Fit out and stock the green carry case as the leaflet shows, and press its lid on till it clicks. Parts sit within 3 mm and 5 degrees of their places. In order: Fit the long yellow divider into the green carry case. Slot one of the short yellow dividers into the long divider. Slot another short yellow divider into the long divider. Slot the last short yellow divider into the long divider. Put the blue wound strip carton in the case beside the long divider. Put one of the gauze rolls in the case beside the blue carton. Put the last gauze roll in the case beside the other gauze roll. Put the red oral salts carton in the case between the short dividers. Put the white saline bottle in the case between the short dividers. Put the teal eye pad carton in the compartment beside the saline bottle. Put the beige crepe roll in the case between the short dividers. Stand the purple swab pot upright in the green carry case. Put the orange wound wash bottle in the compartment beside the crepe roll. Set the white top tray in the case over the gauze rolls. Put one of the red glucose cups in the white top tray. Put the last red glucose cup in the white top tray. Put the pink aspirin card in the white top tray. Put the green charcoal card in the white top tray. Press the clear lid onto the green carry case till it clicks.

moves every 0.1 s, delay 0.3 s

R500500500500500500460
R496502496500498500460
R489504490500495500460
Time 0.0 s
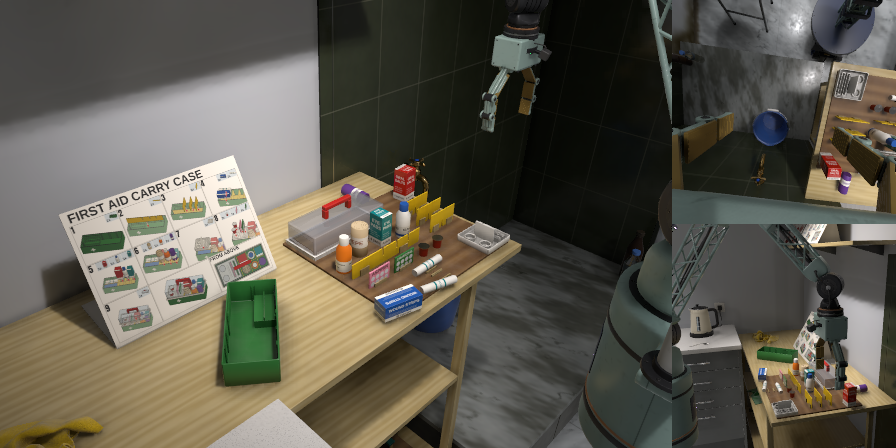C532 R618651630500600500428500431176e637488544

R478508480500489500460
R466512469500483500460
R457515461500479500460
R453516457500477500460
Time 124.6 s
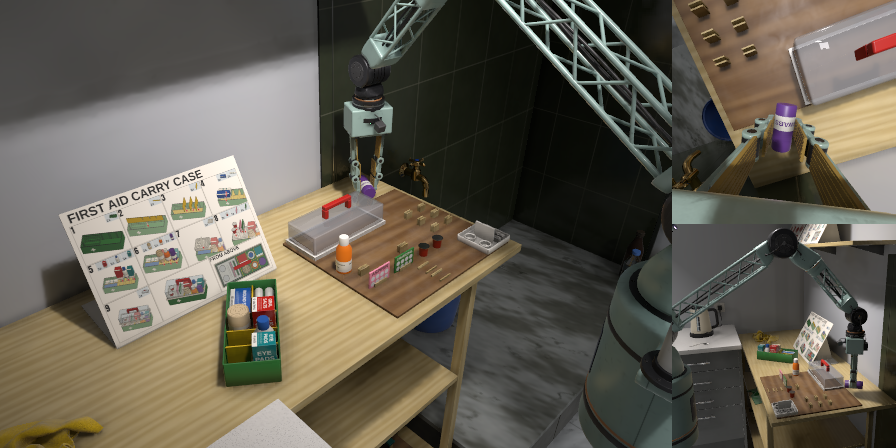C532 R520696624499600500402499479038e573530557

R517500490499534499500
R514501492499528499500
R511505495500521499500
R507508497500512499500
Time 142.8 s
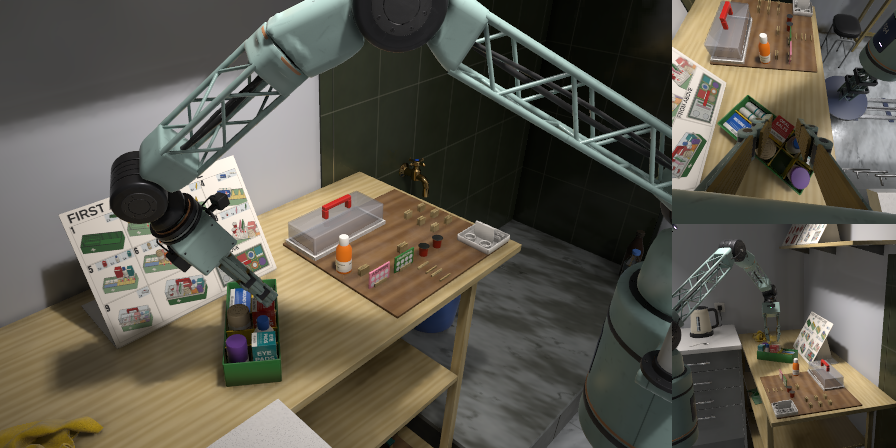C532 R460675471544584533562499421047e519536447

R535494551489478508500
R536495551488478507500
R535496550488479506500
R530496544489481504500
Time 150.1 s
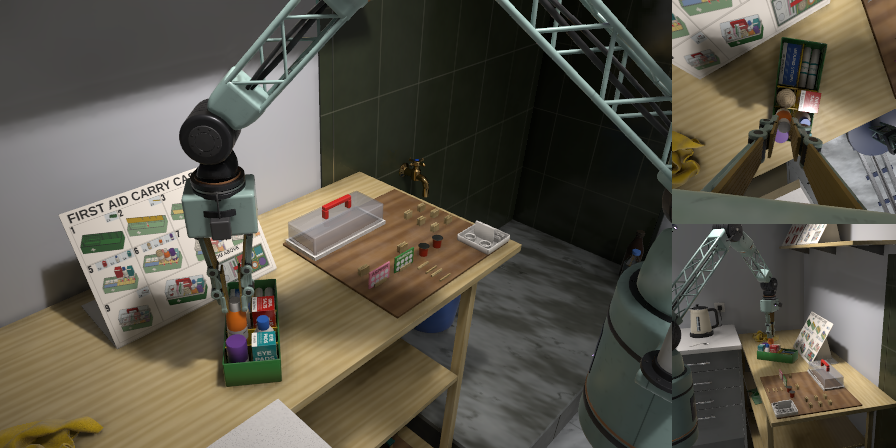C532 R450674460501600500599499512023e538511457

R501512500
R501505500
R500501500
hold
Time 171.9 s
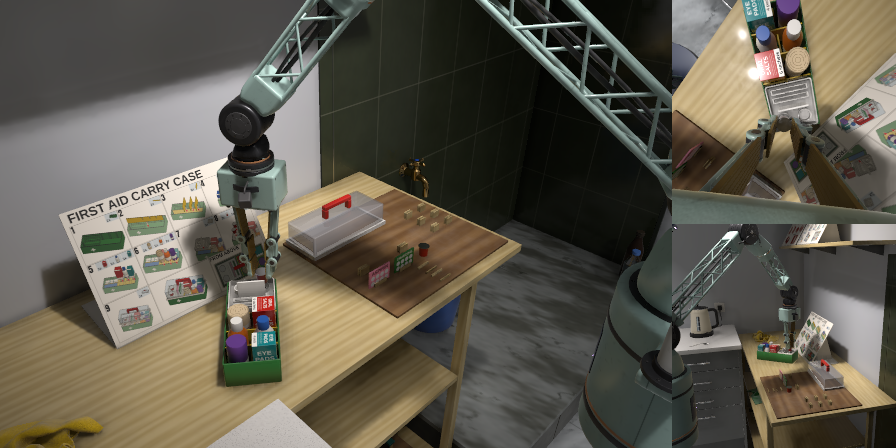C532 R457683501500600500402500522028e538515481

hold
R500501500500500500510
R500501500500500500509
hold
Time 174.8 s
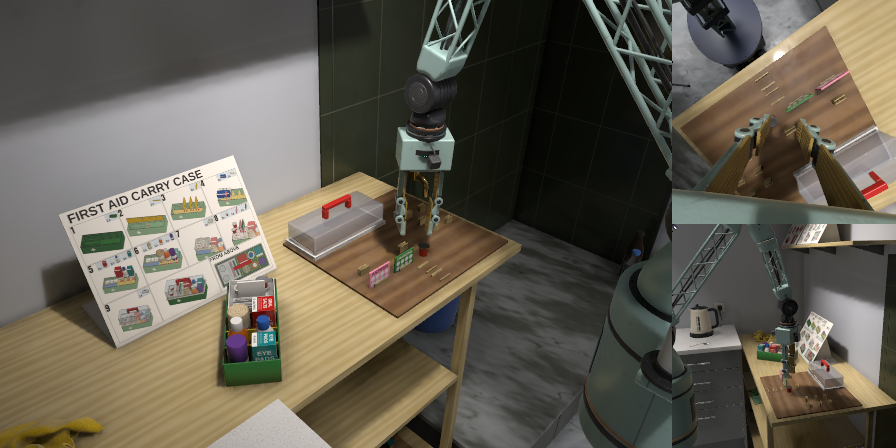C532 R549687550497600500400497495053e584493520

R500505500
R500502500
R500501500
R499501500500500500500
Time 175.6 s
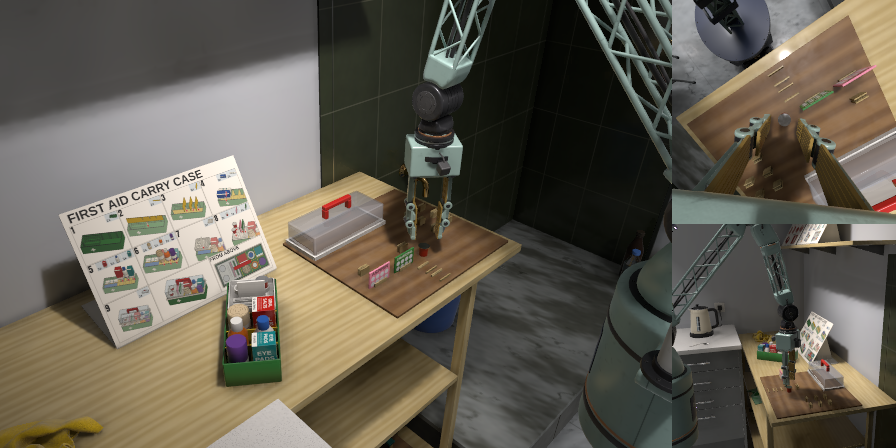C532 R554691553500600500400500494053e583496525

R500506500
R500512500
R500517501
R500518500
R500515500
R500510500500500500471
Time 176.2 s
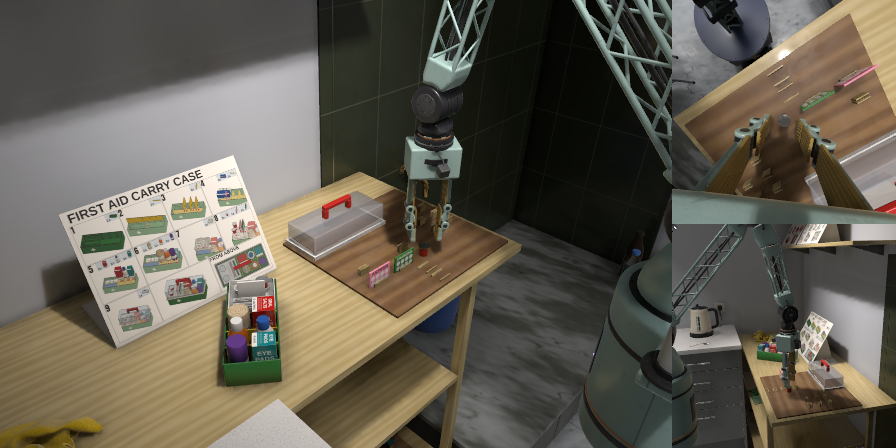C532 R554694553500600500400500494053e581498526

R500505500
hold
hold
R500499500
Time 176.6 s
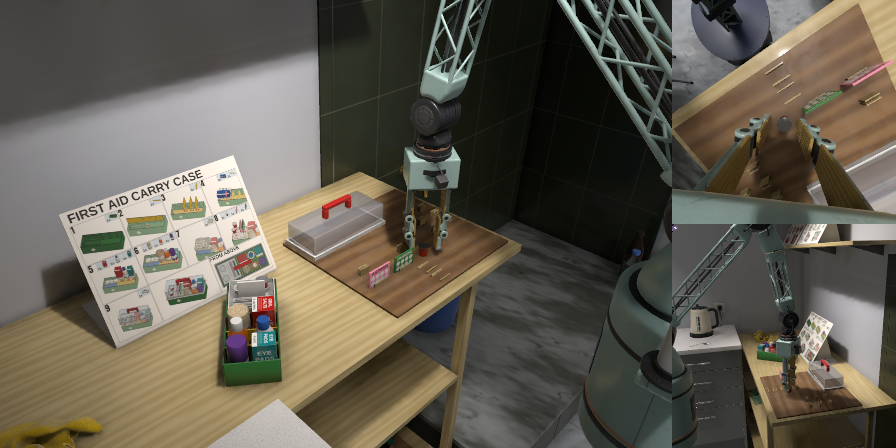C532 R554700553500600500400500494051e578503530

hold
R500498500500500500495
R500491500
R499482499
R494468497
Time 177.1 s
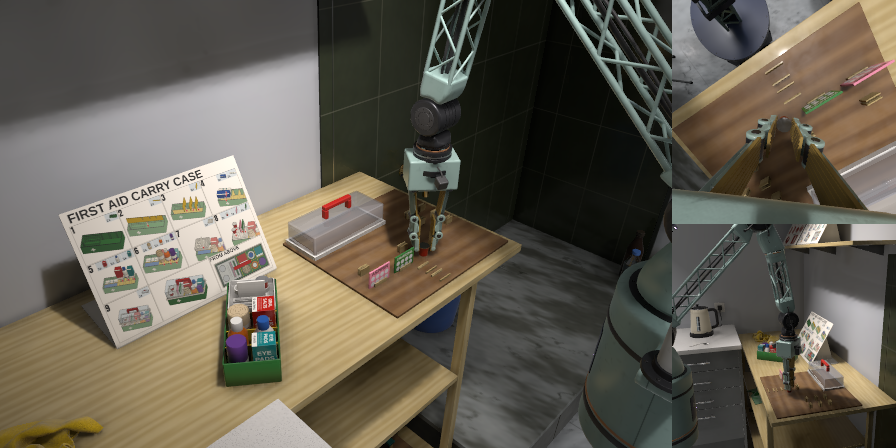C532 R554701553500600500400500494028e578503530

R485460493
R469462485
R453473479500499500500
R444485474
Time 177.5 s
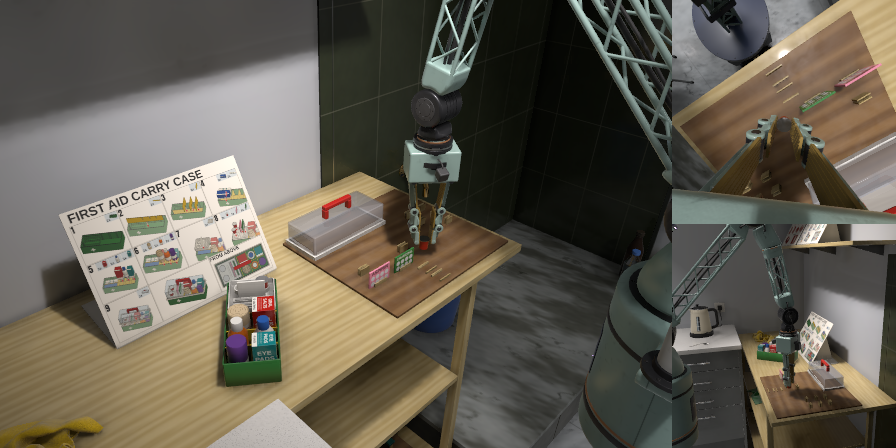C532 R554695553500600500400500494028e582497525

R441491472499498500500
R440494472
R440494472
R440494472499499503500
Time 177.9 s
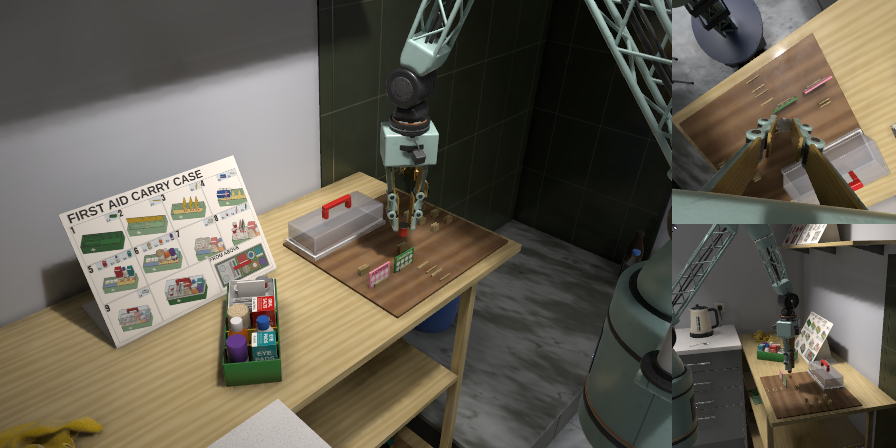C532 R536680544501600501400501493028e579491510

R440494472
R440495472498498502500
R440494472
R440494472499499502500
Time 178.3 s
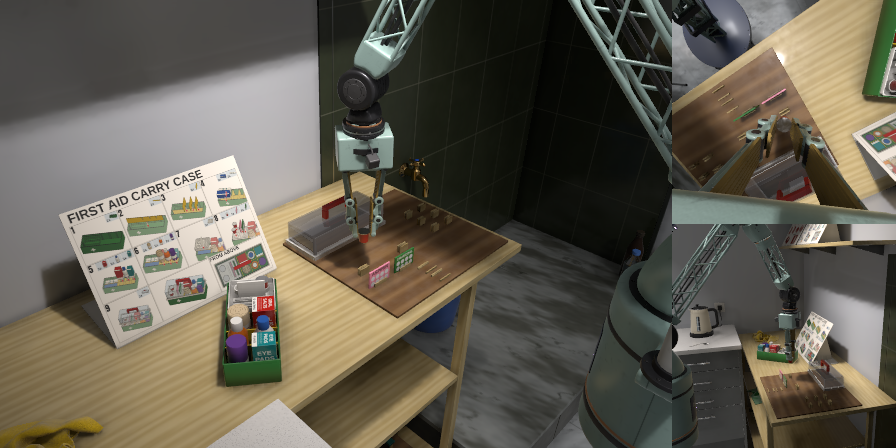C532 R511677532502600502400502492028e567494500

R440494471
R440495471499499503500
R441495472499498502500
R442495473
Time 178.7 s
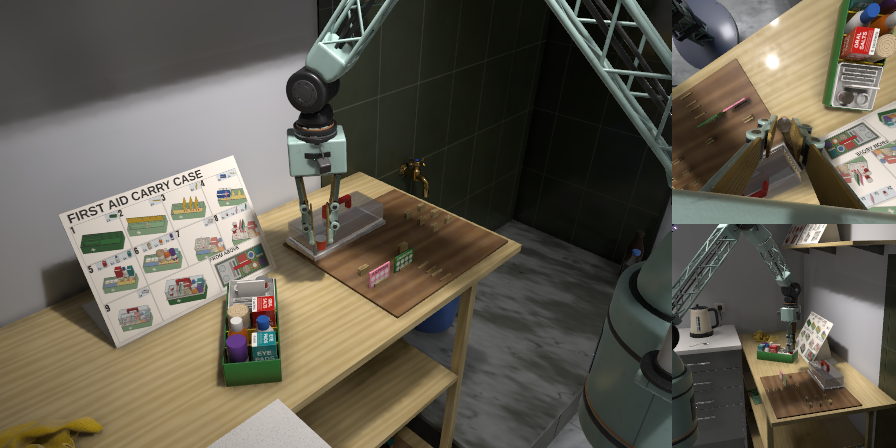C532 R486674520502600501401502490028e556500491

R445496475
R454500479500499503500
R464503484
R478507490
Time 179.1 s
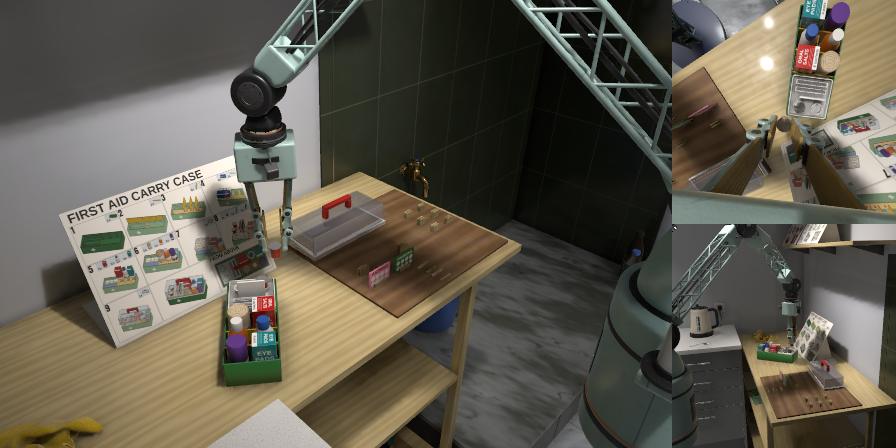C532 R461671508502600501401502488028e544508483

R490509495
R497508499
R499506500
R500503500
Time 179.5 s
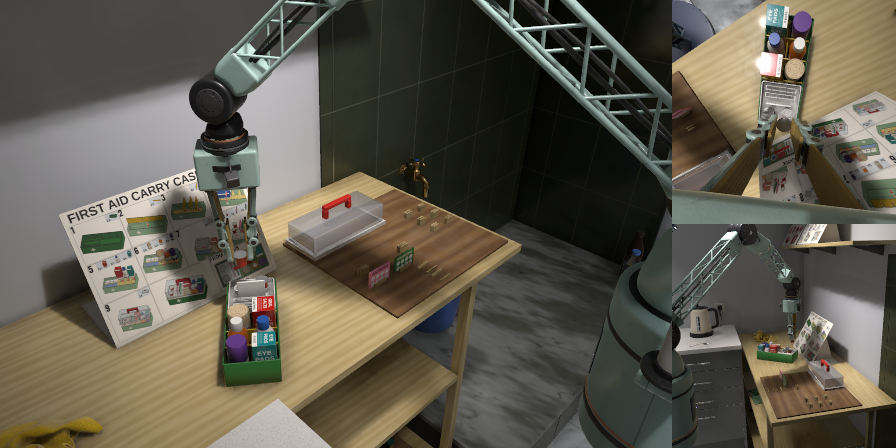C532 R446672500502600501401502488028e536516479

R500502500
hold
hold
hold
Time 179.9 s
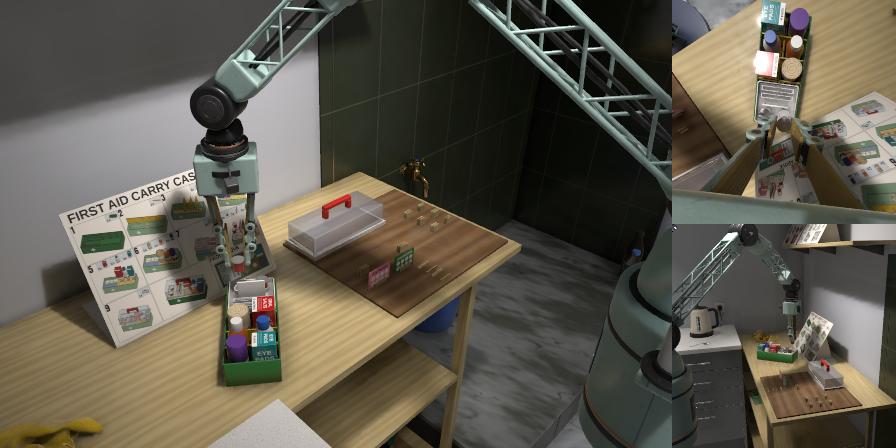C532 R445674500500600500401500487028e536517479

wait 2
R500506500
R500511500
R500516500
R500517500
R500521500
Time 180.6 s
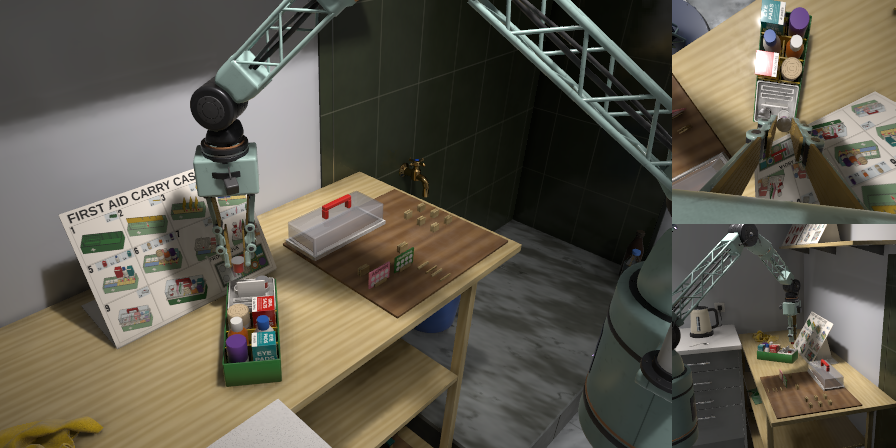C532 R445675500500600501401500487028e535517479

R500523500
R500519500
R501512500
R501506500
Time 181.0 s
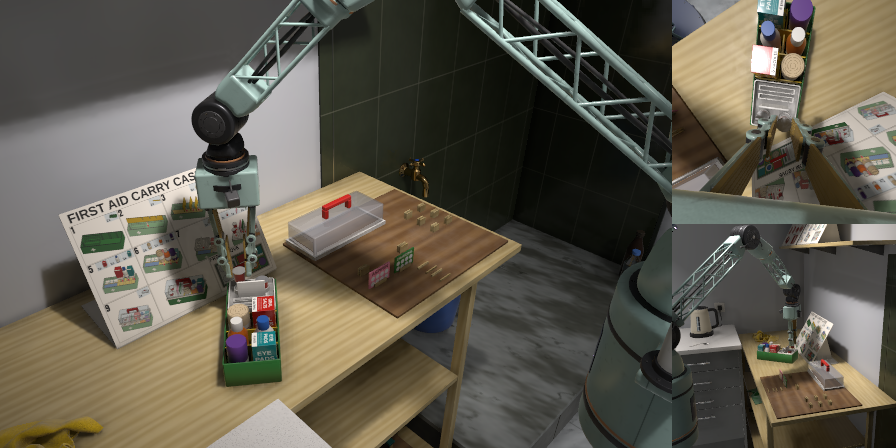C532 R445683500500600500401500487028e532521480

hold
hold
R500500500500500500510
R500500500500500500504
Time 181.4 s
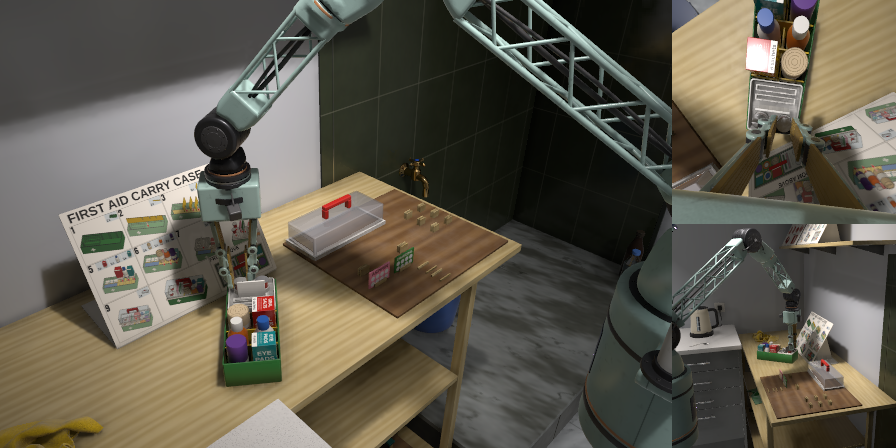C532 R445689500500600501401500487028e530524480

hold
hold
R500498500
R500491500
R501483500500499500500
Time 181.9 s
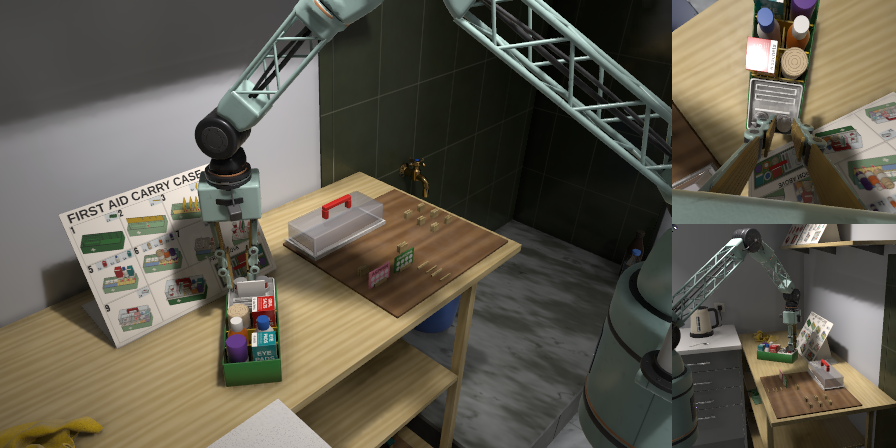C532 R445689500500600501401500487036e530524480

R507476501500494500500
R515474504499488499496
R528479508499478499500
R540488512500468499500
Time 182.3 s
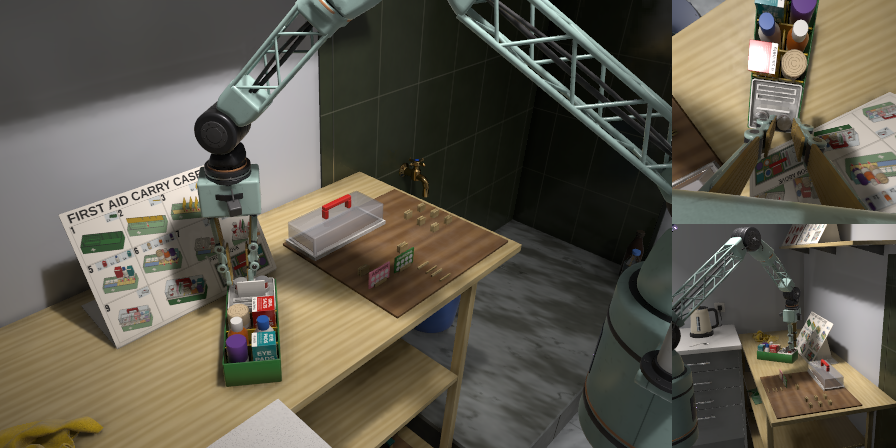C532 R445685500500600501401500487032e532522480

R546495513500464499500
R547498513500463499500
R546500513500463499500
R547500513500463498500
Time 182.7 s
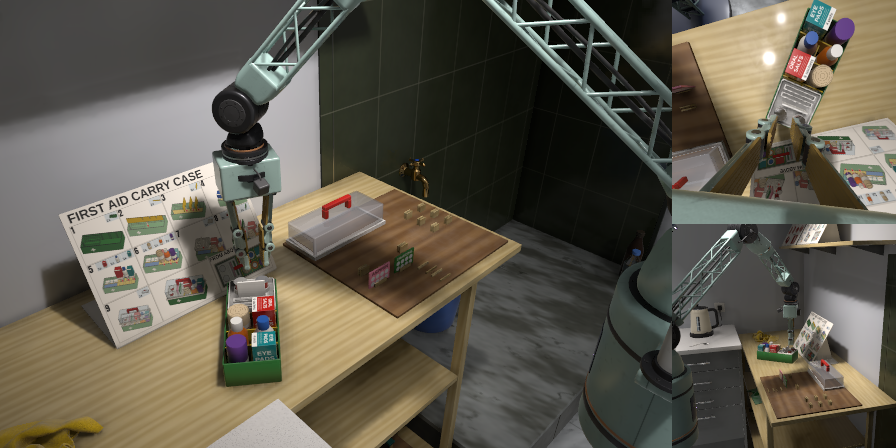C532 R457677503499600500410500457028e541512482

R546499513500464498500
R546500513500464498500
R547500513500463498500
R546500513501463498500
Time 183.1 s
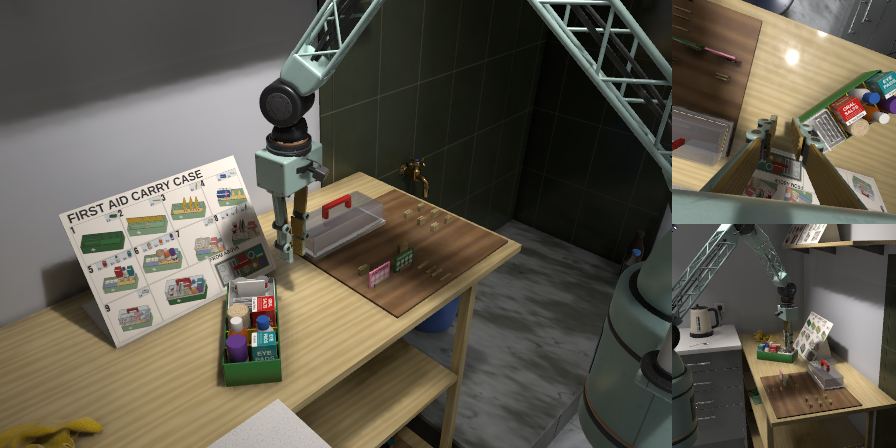C532 R477676509498600500447499415028e551502486

R545500512501464498500
R544499512501465498500
R544501513500465498500
R543504512500465498500
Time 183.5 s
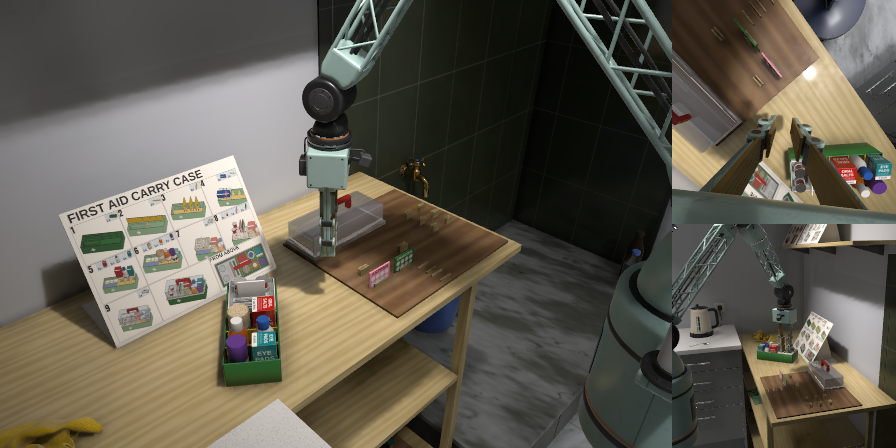C532 R496677515498600500499500400028e561496490

R539509511501470498500
R529517508501477498500
R518521505501485498500
R508519502
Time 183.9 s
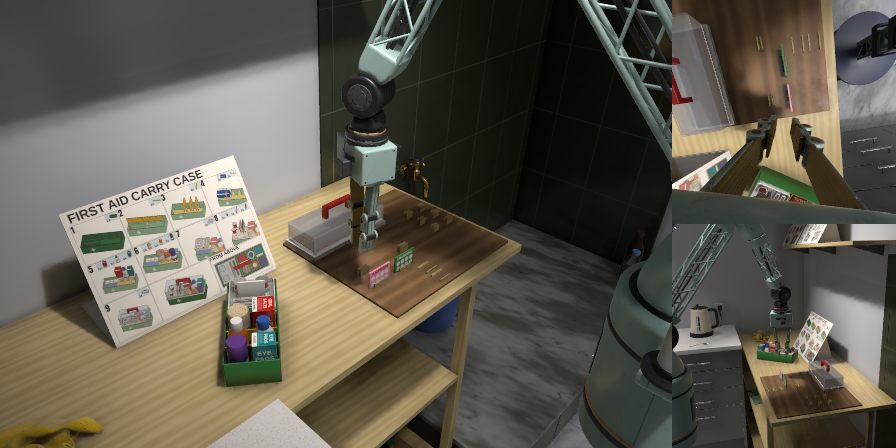C532 R515677520498600499550500413028e570491495

R502512500
R499506500
R499504500500500499500
hold
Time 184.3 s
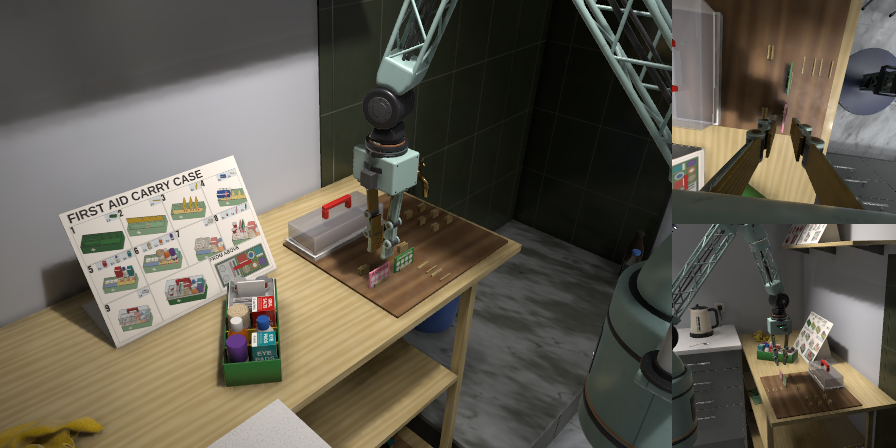C532 R524685523499600500569501428028e569493499

R500502500
hold
hold
hold
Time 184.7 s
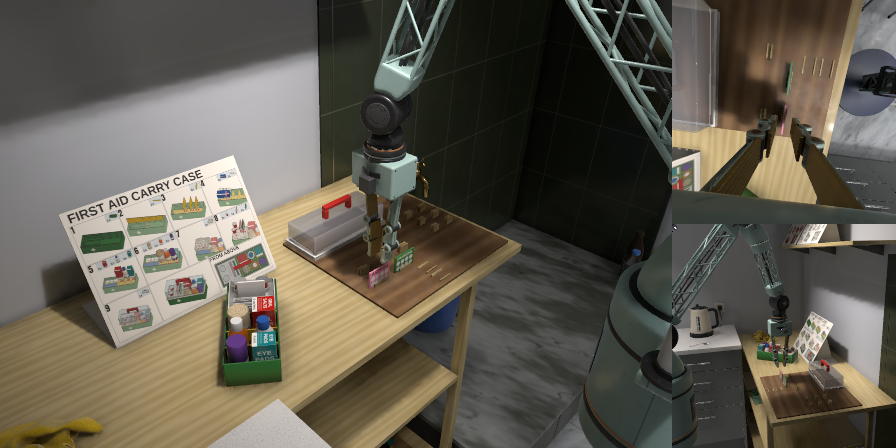C532 R524687523500600500569500428028e567495500

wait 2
R500505500
R500511500
R500517500
R501518500
